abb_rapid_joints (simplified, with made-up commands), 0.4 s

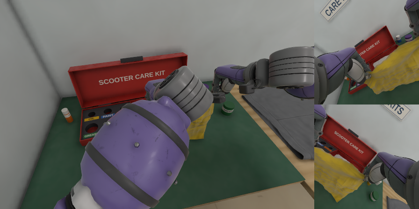R joints 156 53 -83 119 -110 100 -104, 533 -205 229, 22 -6 -97, 93 -28 22, 0, tips 13 40 125, 22 49 125, 3 50 126, -13 47 121. L joints 148 25 -79 97 71 -78 55, 593 -23 226, 21 -7 -97, -92 33 -22, 0, tips 15 -34 122, 21 -45 124, 4 -43 123, -13 -47 122. Torso joints 243. Base. Camera 334 192 550, 58 -45 -68, -61 -79 0
T_ROB_R: MoveAbsJ [156.5,53.4,-82.6,118.8,-109.8,99.8,-104.3], v10, fine, tool0;
T_ROB_R: g_MoveTo 0.0;
T_ROB_R: Set_thumb [12.9,40.1,124.7];
T_ROB_R: Set_index [21.8,48.7,125.1];
T_ROB_R: Set_middle [3.3,49.5,125.9];
T_ROB_R: Set_ring [-12.7,47.3,121.2];
T_ROB_L: MoveAbsJ [147.9,25.1,-78.8,96.9,70.6,-77.8,55.1], v10, fine, tool0;
T_ROB_L: g_MoveTo 0.0;
T_ROB_L: Set_thumb [14.7,-33.6,122.3];
T_ROB_L: Set_index [20.7,-44.8,123.5];
T_ROB_L: Set_middle [3.8,-43.0,122.9];
T_ROB_L: Set_ring [-12.5,-47.1,122.0];
Set_torso [242.9];
Set_base [0.0,0.0,0.0];

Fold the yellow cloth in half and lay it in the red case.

T_ROB_R: MoveAbsJ [159.0,54.3,-80.5,116.6,-108.9,102.0,-108.3], v100, fine, tool0;
T_ROB_R: Set_thumb [21.4,84.0,97.5];
T_ROB_R: Set_index [18.1,22.4,110.9];
T_ROB_R: Set_middle [5.6,34.5,117.0];
T_ROB_R: Set_ring [-12.7,47.6,121.2];
T_ROB_L: MoveAbsJ [150.7,21.7,-78.0,92.0,72.2,-77.0,52.7], v100, fine, tool0;
T_ROB_L: Set_thumb [20.7,-69.8,103.2];
T_ROB_L: Set_index [18.2,-23.7,111.0];
T_ROB_L: Set_middle [5.8,-34.5,117.3];
Set_torso [243.8];
Set_base [0.2,0.0,0.0];
